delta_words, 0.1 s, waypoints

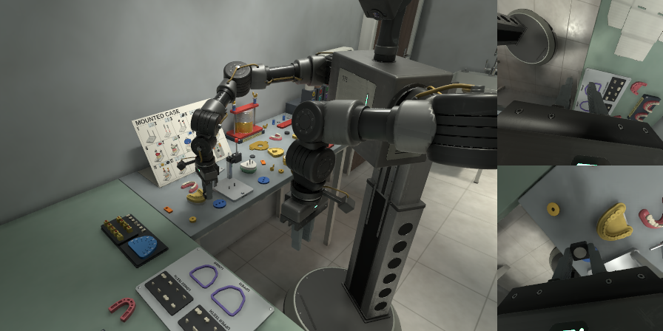R -153 677 971, -1 100 0, -45 -1 89, 29. L 120 505 540, 0 100 0, -70 0 -72, 28. Base. Camera 755, 0 50 87, 100 0 0

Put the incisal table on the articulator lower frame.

R right 58 up 7 away 42 ccw 9 tipright 1 close 29 L up 1 away 1 cw 1 B500500500
